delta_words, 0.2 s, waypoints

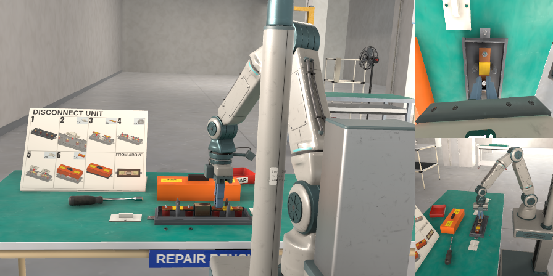R 50 438 1310, 0 100 -1, 20 -1 -98, 9. Base. Camera 1339, 1 18 98, 100 -4 0

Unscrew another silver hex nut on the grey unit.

R left 1 away 3 ccw 29 close 9 B500500500
